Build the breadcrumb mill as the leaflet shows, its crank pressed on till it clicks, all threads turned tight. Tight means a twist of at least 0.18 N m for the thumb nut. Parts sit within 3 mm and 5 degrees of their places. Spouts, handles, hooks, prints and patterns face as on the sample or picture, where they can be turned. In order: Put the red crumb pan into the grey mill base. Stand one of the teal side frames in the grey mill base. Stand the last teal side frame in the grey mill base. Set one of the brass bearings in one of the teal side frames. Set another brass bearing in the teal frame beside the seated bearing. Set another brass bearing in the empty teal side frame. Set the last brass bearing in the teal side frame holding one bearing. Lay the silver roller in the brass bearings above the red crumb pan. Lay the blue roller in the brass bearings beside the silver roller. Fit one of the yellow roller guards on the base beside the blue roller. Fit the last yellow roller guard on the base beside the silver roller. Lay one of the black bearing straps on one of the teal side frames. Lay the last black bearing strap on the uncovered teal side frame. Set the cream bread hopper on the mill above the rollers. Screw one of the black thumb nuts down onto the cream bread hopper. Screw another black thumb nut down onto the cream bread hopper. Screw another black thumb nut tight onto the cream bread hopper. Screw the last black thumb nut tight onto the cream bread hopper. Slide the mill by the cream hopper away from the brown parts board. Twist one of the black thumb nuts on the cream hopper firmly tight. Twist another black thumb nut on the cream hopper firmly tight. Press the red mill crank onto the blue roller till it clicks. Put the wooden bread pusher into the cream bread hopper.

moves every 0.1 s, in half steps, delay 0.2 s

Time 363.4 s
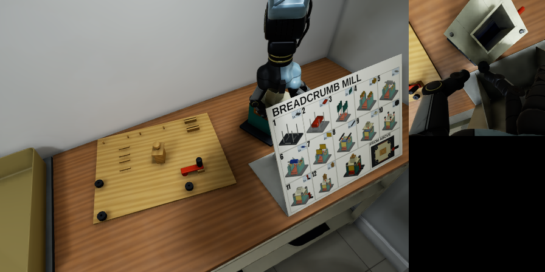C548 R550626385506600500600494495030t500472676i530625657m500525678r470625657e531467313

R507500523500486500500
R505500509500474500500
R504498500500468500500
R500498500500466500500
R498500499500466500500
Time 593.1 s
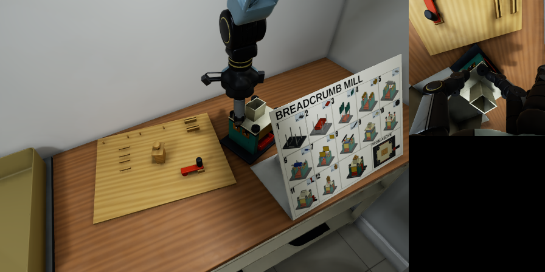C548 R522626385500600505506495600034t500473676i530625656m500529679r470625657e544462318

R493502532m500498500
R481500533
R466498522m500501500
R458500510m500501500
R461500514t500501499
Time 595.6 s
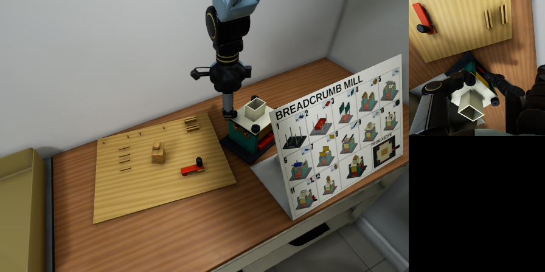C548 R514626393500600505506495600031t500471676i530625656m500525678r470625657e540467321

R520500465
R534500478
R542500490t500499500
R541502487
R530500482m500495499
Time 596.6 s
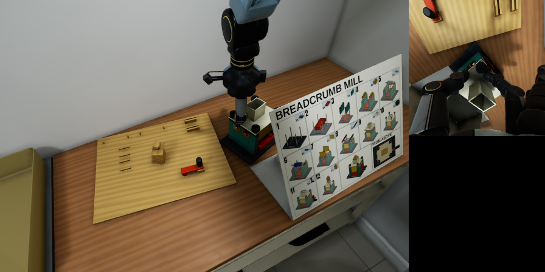C548 R522626387500600505506495600029t500472675i530625656m500524678r470625657e545462319

R492500503500470500500
R501500503500466500500m500502500
R502500501500464500500m500501500
R500500500500464500500
R500500500500464500500
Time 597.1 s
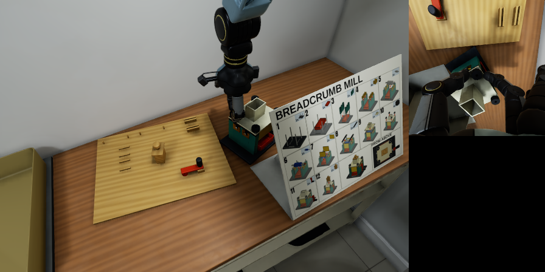C548 R519626389499600505484495599030t500472675i530625656m500525678r470625657e545464321

R500500500500464500500
R500500500500464500500
R500500500500464500500
R502498501500466500500
R501498498500466500500
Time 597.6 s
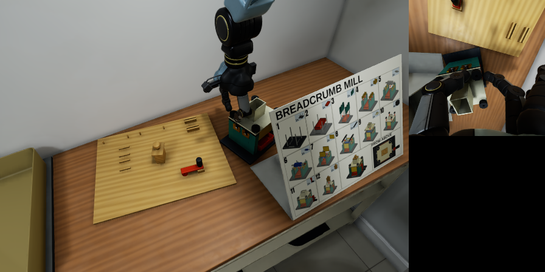C548 R518626389498600504452495587030t500472675i530625656m500525678r470625657e551464324

R500500500500464500500
R500500500500464500500
R502500501500466500500
R500500500499480502500
R500500500
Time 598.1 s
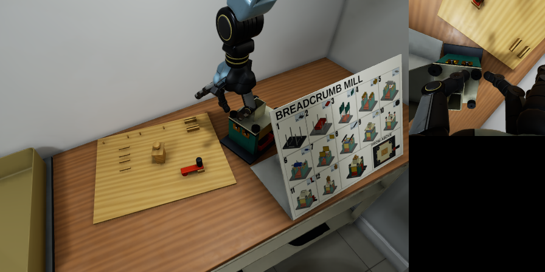C548 R518626389497600503425495566030t500472675i530625656m500525678r470625657e556464327

R498500499500500500500
hold
hold
R502500501t500500501m500498500
Rt500504501m500495500
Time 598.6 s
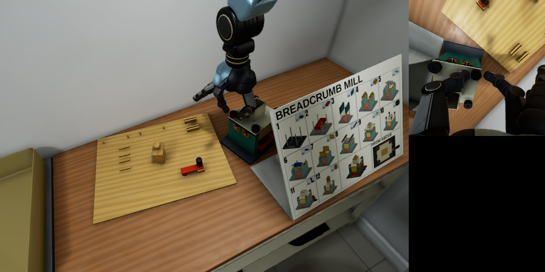C548 R518626389496600503422495562030t500472675i530625656m500525678r470625657e558464328

hold
R501502498t500505500m500495500
Rt500506500m500495500
R500500500t500501500m500499500
Rt500511496i500496503m500483493r500497503
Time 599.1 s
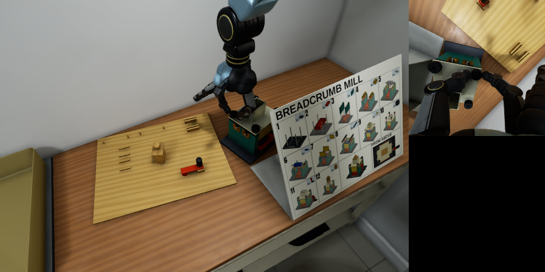C548 R519626389496600503422495562022t500476676i530625656m500521678r470625657e558464328

Rt500522490i500493506m500467483r500493506
Rt500530485i500493506m500457475r500493506
Ri500492506r500492506
R500500500i500492506r500492506
Ri500492506r500492506
Rt500528487i500492505r500492505
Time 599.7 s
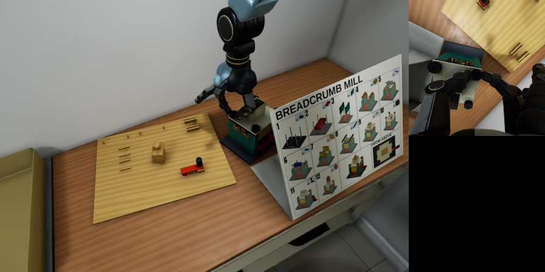C548 R519626389496600503422495562017t500478675i530616664m500519677r470616664e558464328

Ri500492505r500492505
Ri500492505r500492505
R500498500500502500500i500492505r500492505
R500498500500514500500i500492504r500492504
R500500500500528500500
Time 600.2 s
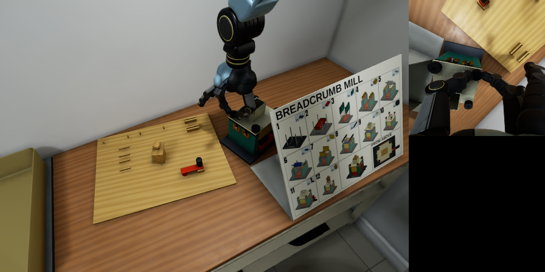C548 R519626389496600503422495562017t500478675i530606671m500519677r470606671e558464328

R500500500500536500500i500495502
R500498500500536500500i500496502r500496501
R500498500500536500500
R500500500500536500500
R500498500500536500500
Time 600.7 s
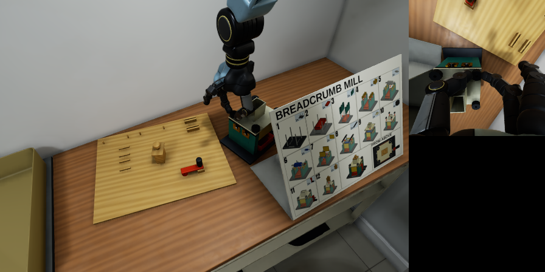C548 R519626389497600504439495579017t500478675i530596675m500519677r470597675e554464326

R500498500500536500500
R500500500500534500500
R500498500500534500500
R500498500500536500500
R501500498500536500500
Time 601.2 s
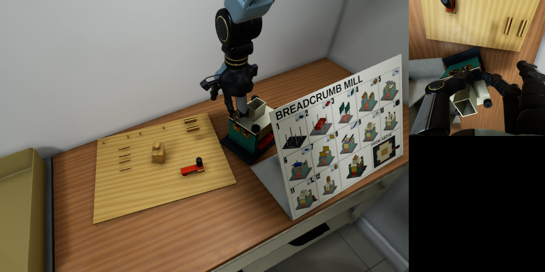C548 R518626389498600505469495595017t500479675i530594676m500519677r470594676e549464323

R501498498500536500500
R501498498500536500500
R501500498500534500500
R501498498500532500500
R501498498500520500500
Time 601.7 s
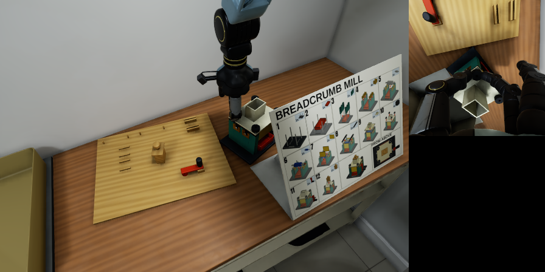C548 R518626389500600505506495600017t500479675i530594676m500519677r470594676e542465320

hold
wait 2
Rt500518492m500471486
Rt500504499m500492498
Rt500499500m500500501
Rm500501500
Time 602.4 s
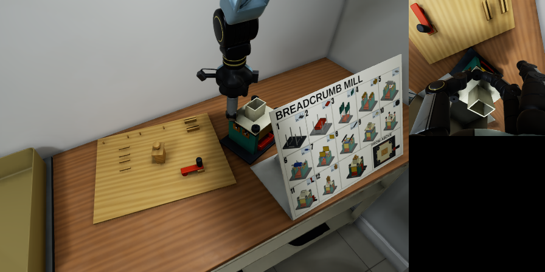C548 R518626389501600505518495598018t500478675i530594676m500519677r470594676e540465319

Rt500499499
Rm500500499
Rt500497500i500502499m500502499r500502499
R500500500t500497500
Rm500502499
Rt500499500m500501500
Rt500499501i500514492r500513494
Rt500499501i500519489m500501501r500516491
Ri500520488r500520488
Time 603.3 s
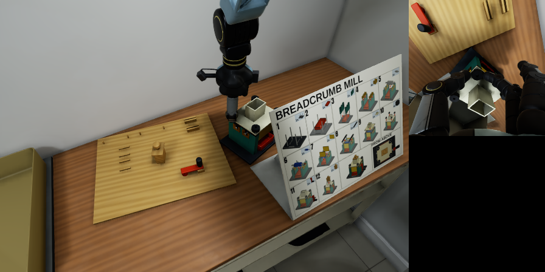C548 R519626389501600505517495598027t500474675i530596676m500524677r470596675e540465319

R500500500500496500500t500499500i500516488r500517488
R500500500500490500500i500511492r500513490
R502498501501486498500i500507494r500508494
R503498499501486498500
R501500498500490500500
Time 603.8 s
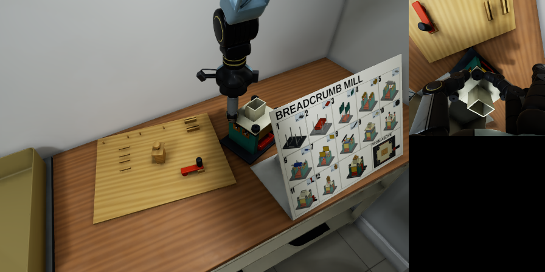C548 R519626389500600505513495599029t500473676i530622659m500525678r470621659e541464319

R500500500498494499500i500501499
R500500500498496499500
R500500500500498500500
Rr500500499
hold
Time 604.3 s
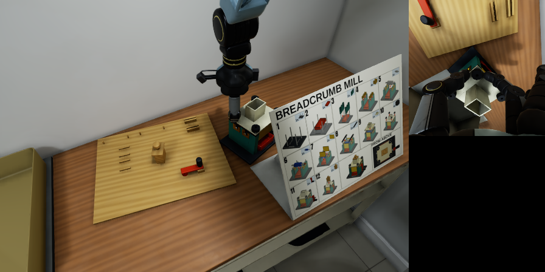C548 R519626388501600505505495600030t500472676i530624657m500525678r470624657e542464319

Rr500501499
R502500501r500505496
R507500503501502503500r500505496
R513500510r500503497
R510500513500500500500
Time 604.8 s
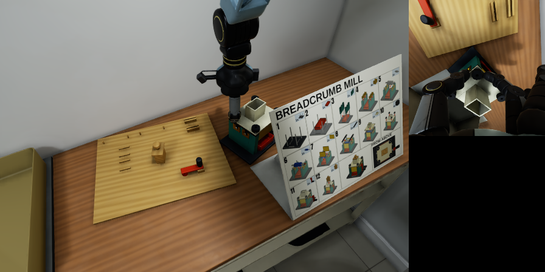C548 R519626389501600505505495600030t500472676i530624657m500525678r470624658e543464320

R484500511
R466500509r500503497
R463500514
R474498515
R487498499t500503499
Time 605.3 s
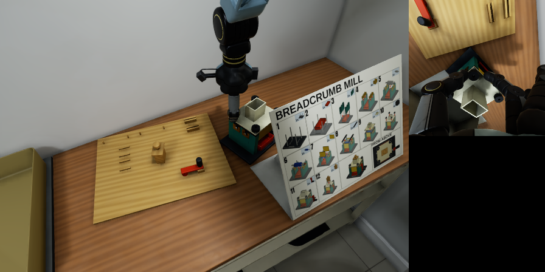C548 R517626391500600505506495600032t500470676i530624657m500525678r470622659e541466321

R496500479
R508500466t500501500
R523498468
R537498481
R542500488
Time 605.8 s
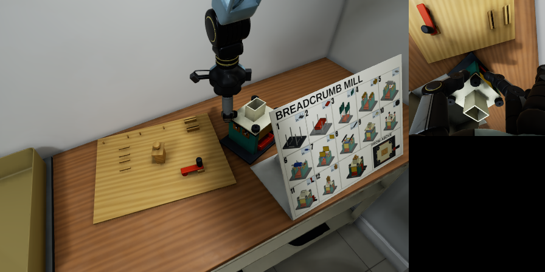C548 R514626389500600505506495600030t500472675i530624657m500525678r470623659e540465319

R538502484
R527502483m500495499
R515500500m500494499
R504500521m500495499
R491500535m500499500
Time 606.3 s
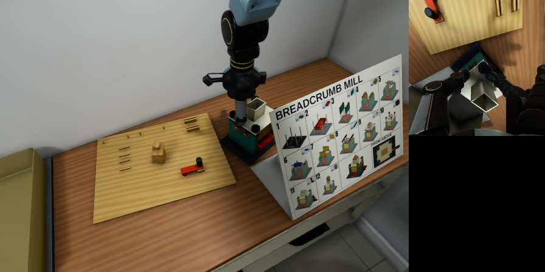C548 R523626384500600506506494600032t500472676i530624657m500528679r470623659e545462318

R477500532m500501500
R462500521
R458500510
R461500514
R474500515
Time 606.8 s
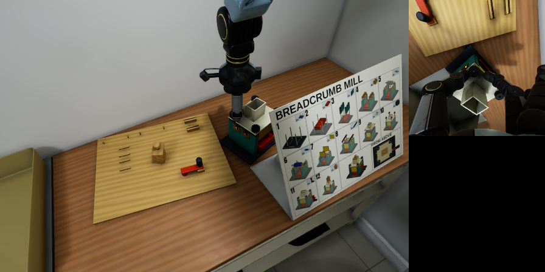C548 R520626391500600505506495600031t500471676i530624657m500525678r470623659e543465321

R488500497
R498498479
R509500465r500503497
R523500467
R537500481
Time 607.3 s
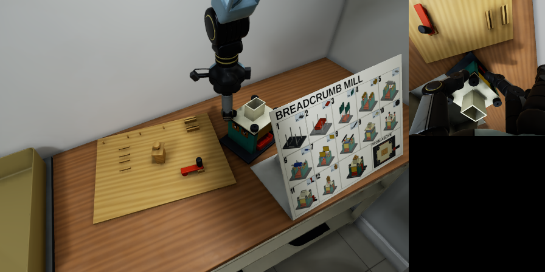C548 R514626390500600505506495600031t500472676i530624657m500526678r470623659e540465319

R544500489
R540500485m500494499
R526500485m500494499
R514500502
R505500519m500494498
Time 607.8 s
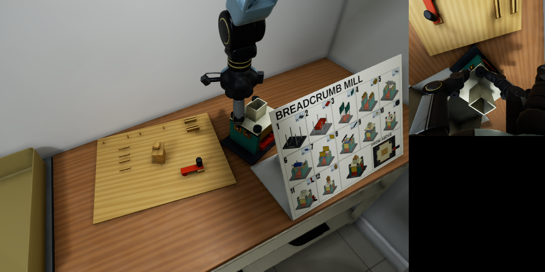C548 R522626385500600506506494600034t500472676i530624657m500529679r470622659e544462318

R490500533m500496499
R477500533m500501500
R464500521
R458500510
R461500514
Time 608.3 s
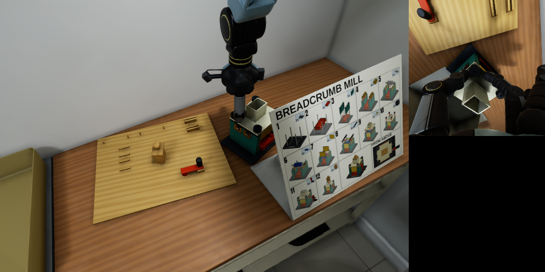C548 R521626390500600505506495600031t500470676i530624657m500524678r470622659e543465321

R475498513
R488500497
R498500479
R508500466
R523498467
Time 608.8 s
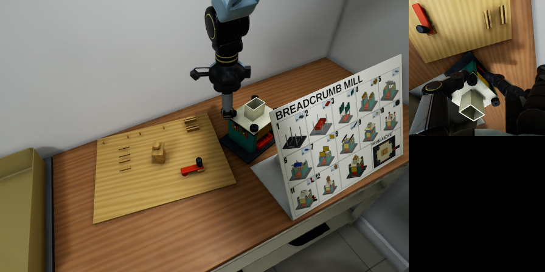C548 R514626392500600505506495600030t500472676i530624657m500525678r470622659e540467321

R538498479
R545500487
R540502485m500494499
R528500486m500494499
R514500502m500494499
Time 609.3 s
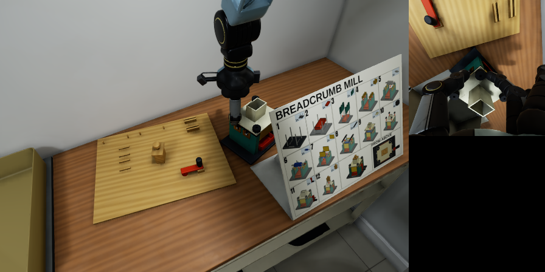C548 R520626386500600506506494600035t500472676i530624657m500530679r470622659e543463318

R504500521m500493498
R490500533
R477500532m500501500
R464500521
R458500512
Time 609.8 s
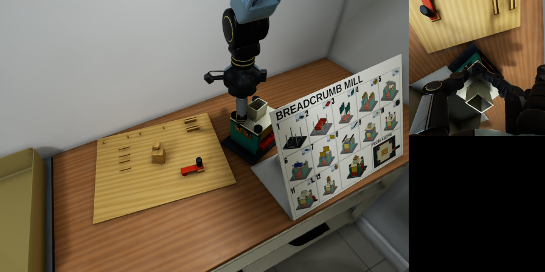C548 R523626388500600505506495600028t500472676i530624657m500523677r470622659e545463320

R461500514
R475498513
R488500497
R496500479
R508500466
